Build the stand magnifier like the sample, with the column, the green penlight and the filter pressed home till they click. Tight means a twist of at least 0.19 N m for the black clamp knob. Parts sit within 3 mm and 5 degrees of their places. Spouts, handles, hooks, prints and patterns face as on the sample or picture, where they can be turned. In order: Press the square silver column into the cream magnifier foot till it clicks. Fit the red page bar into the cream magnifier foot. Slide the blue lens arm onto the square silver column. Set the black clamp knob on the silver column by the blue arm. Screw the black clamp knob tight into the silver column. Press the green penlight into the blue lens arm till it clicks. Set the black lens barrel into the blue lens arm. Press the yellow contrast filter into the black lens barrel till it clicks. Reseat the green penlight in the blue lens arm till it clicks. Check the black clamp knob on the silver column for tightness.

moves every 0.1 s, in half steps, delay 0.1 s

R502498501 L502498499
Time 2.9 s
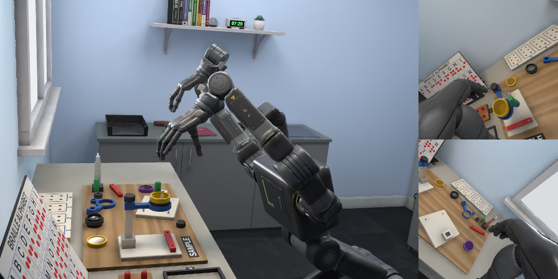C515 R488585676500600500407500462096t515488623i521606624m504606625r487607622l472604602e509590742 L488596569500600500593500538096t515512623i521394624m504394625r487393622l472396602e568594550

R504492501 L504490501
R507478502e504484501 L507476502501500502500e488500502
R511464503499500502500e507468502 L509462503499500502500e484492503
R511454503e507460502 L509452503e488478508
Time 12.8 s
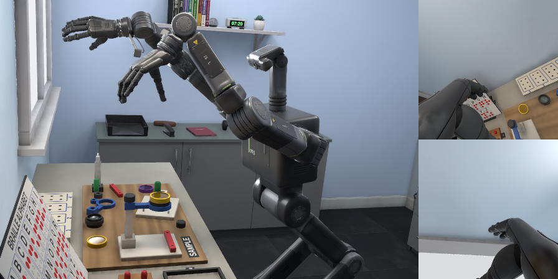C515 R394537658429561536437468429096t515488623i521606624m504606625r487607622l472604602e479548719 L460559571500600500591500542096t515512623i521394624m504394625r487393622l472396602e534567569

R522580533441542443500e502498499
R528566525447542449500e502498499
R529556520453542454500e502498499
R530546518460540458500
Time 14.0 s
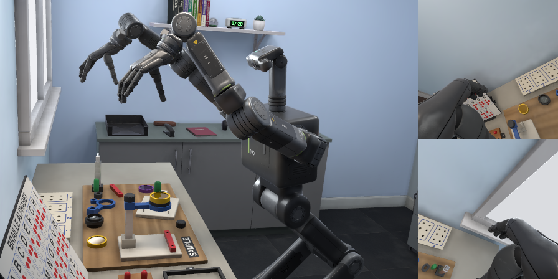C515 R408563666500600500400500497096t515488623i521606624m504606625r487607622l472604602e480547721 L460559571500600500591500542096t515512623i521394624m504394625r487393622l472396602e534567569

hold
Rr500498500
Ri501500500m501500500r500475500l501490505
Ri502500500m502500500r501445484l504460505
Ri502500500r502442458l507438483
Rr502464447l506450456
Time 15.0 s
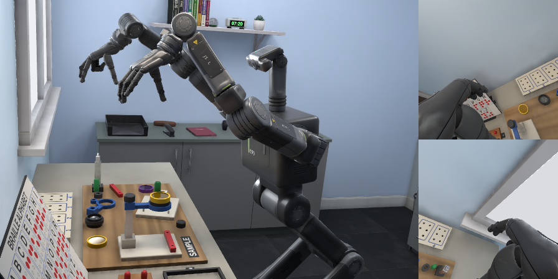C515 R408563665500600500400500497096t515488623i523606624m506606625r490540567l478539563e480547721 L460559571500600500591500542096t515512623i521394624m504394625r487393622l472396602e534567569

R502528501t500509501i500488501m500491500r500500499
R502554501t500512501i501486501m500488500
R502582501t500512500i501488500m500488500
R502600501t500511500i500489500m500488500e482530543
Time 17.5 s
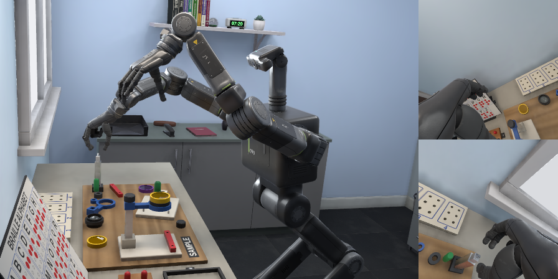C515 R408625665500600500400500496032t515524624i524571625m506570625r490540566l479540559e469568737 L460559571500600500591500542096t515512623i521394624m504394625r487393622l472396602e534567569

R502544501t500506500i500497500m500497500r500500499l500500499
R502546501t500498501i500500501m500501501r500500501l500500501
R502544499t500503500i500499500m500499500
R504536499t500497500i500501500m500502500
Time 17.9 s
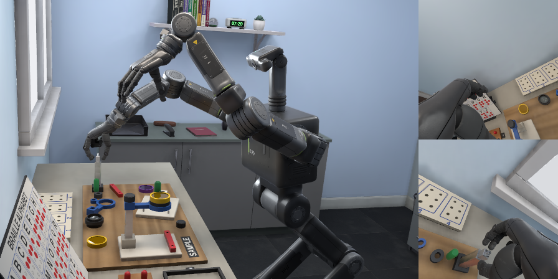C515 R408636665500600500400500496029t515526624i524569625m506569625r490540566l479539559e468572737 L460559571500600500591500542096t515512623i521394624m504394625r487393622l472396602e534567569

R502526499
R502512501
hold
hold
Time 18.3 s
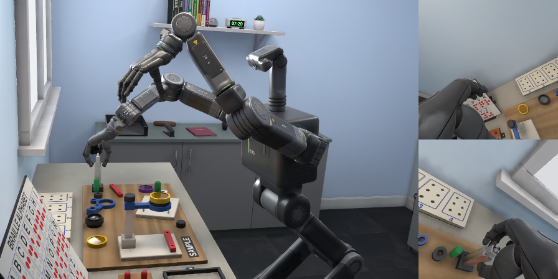C515 R408640665500600500400500496032t515524624i524570625m506570625r490540566l479539560e467574737 L460559571500600500591500542096t515512623i521394624m504394625r487393622l472396602e534567569

R502496499
Rt500502500i500498500m500497500
R502498499t500504500i500496500m500495500
R502500499i500496500
Rt500503500i500496500m500495500
Rt500503500i500496500m500495500
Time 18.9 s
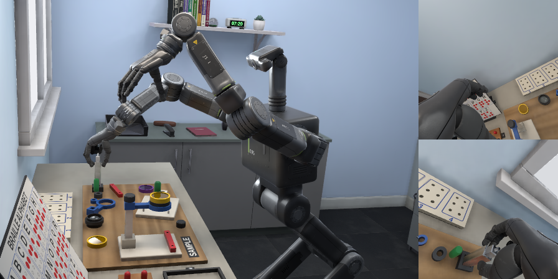C515 R408640665500600500400500496024t515527624i524566625m506566625r490540566l479539560e467574736 L460559571500600500591500542096t515512623i521394624m504394625r487393622l472396602e534567569

Ri500496500m500495500
Rt500503500i500495500m500495500
Rt500498500i500495500m500500499
Ri500495500m500501499
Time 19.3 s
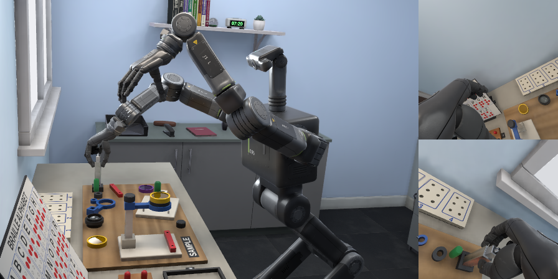C515 R408640665500600500400500496018t515528624i524561625m506561626r490540566l479539560e467574736 L460559571500600500591500542096t515512623i521394624m504394625r487393622l472396602e534567569

Rt500506499i500499499m500497499r500500499
R502494501t501514497i499498498m500493498r500500497l500500497
R502478501t502518495i499495497m499491497l501500497
R508460498m499492497r500500497e506482500
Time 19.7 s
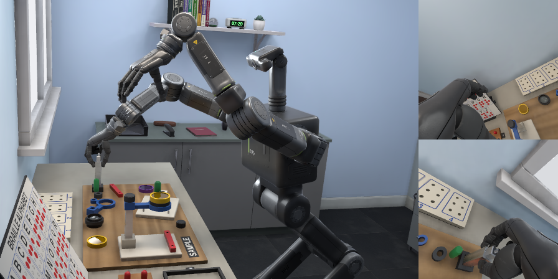C515 R408639665500600500400500496016t515530624i524561625m507560625r490540564l478539558e467574737 L460559571500600500591500542096t515512623i521394624m504394625r487393622l472396602e534567569

R531448491i499493498r500500497l501501498e510470497
R559446480501502502500t501514496l501500498e515462500
R580458474r500500497l500500498
R591472470500502500500r500500497l500500498
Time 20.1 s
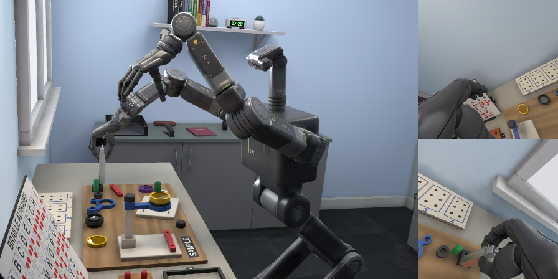C515 R416629663499600500400499497015t516530624i524561625m506560625r490540561l479540555e470566737 L460559571500600500591500542096t515512623i521394624m504394625r487393622l472396602e534567569

R594482472499504498500
R596484471499504498500r500501498l500501498e510472478
R597486469499504498500e510470472
R597484469500504500500e510472464
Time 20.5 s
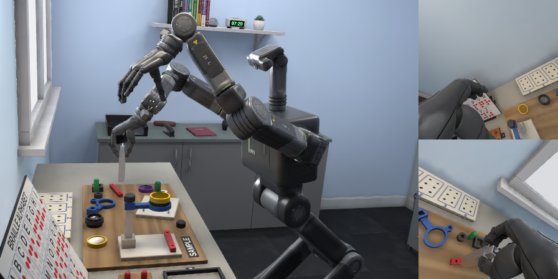C515 R437626656499600500400499500015t516530624i524560625m506560625r490540558l479540553e472561733 L460559571500600500591500542096t515512623i521394624m504394625r487393622l472396602e534567569

R599486468t500514496r500501498l500501499e511470461
R598490471501502498500
R594494472501504498500
R589502471r499502499l500500499
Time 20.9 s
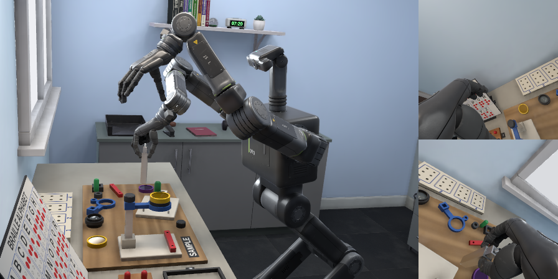C515 R458623650500600500400500502015t515530624i524560625m506560625r490541556l478541552e475555724 L460559571500600500591500542096t515512623i521394624m504394625r487393622l472396602e534567569

R567516480500502500500
R540526488
R518520497
R504506501499500498500
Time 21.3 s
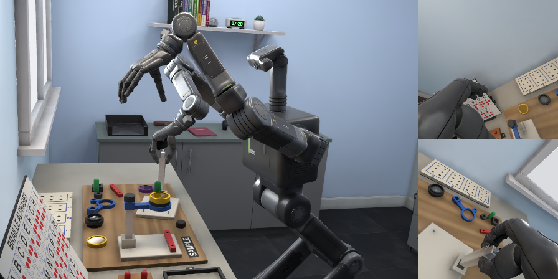C515 R470628646499600500400499504015t515530624i524560625m506560625r490543556l478541551e475554717 L460559571500600500591500542096t515512623i521394624m504394625r487393622l472396602e534567569

hold
hold
hold
R499500502502500499500
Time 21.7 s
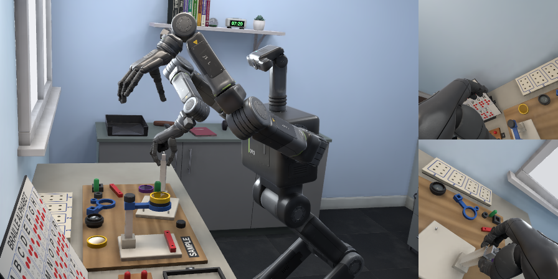C515 R470628646500600500400500504015t515530624i524560625m506560625r490543556l478541551e475554717 L460559571500600500591500542096t515512623i521394624m504394625r487393622l472396602e534567569

R497502503504500499500
R499504502
R501506502
R502508501
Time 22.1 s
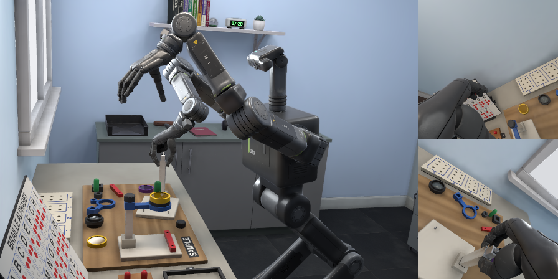C515 R469629646500600502400500504015t515530624i524560625m506560625r490543556l478541551e475555717 L460559571500600500591500542096t515512623i521394624m504394625r487393622l472396602e534567569

R502510501m500491496
R501510502e500502494
R501508502e501500496
R502508501
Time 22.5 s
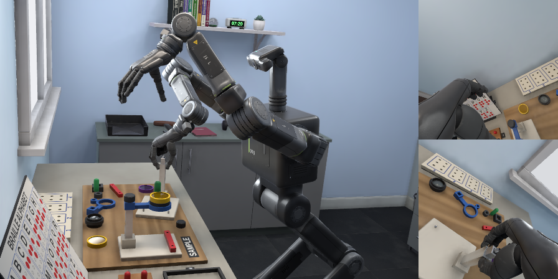C515 R469632646500600502400500504015t515530624i524560625m507560625r490543556l478541551e474556716 L460559571500600500591500542096t515512623i521394624m504394625r487393622l472396602e534567569

R502510501
R501508502
R501508502
R502508501
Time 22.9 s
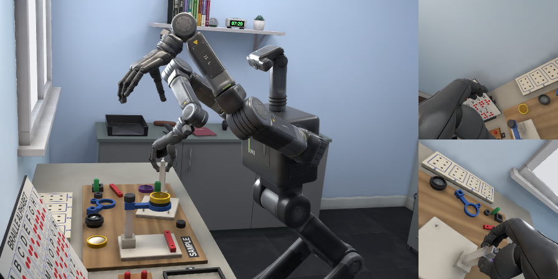C515 R469634646500600502400500504015t515530624i524560625m507560625r490543556l478541551e474557715 L460559571500600500591500542096t515512623i521394624m504394625r487393622l472396602e534567569

R502508499
R502510499
hold
hold
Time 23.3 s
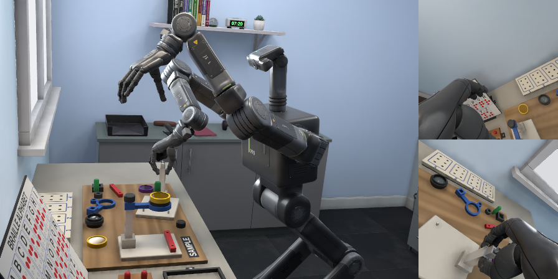C515 R469636646500600502400500504015t515530624i524560625m507560625r490543556l478541551e473558714 L460559571500600500591500542096t515512623i521394624m504394625r487393622l472396602e534567569

R501498502
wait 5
R502500501t501522493i498491497m499488494r500500501l501500501
R502506501t503531487i497486495m499483491
R501512502
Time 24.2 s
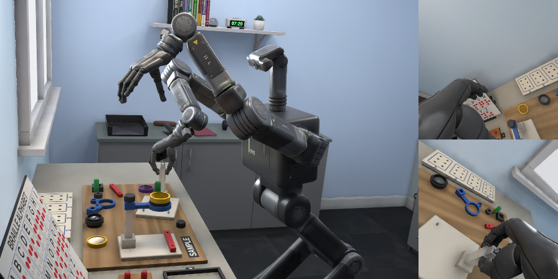C515 R469636646500600502400500504014t515530624i523560625m507560624r490543556l478541551e473558714 L460559571500600500591500542096t515512623i521394624m504394625r487393622l472396602e534567569

R501516502t503531487i498485495r500500499
R501520502l500500499
R501524502i498486495
R502528501t503532487i498485494m496485494
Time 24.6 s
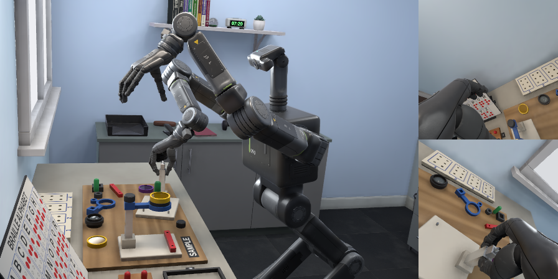C515 R469637646500600501400500504014t516530624i523559625m509559624r490543556l478541551e473559714 L460559571500600500591500542096t515512623i521394624m504394625r487393622l472396602e534567569

R502530501
hold
hold
R501510504
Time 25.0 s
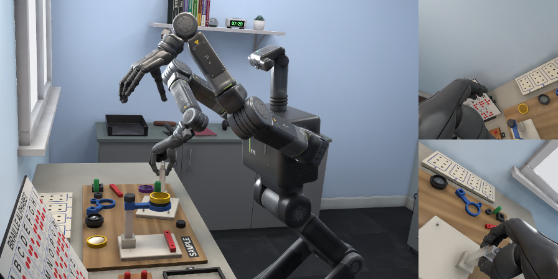C515 R469637646499600501400499504014t515530624i524559625m506559624r490543556l478541551e473559714 L461559571500600500591500542096t515512623i521394624m504394625r487393622l472396602e534567569

R503492503
R502490501
R502488501
hold
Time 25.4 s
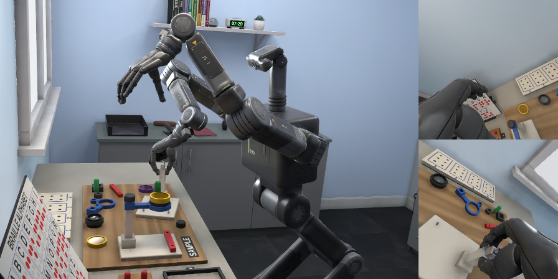C515 R469636646501600502400501504014t516530624i525559625m507559625r490543556l478541551e473558714 L460559571500600500591500542096t515512623i521394624m504394625r487393622l472396602e534567569

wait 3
Rt502525491i497488496m499487494
R500492500t500509498i499496499m500496498
Rt500499500i500501500m500501500
R502492501
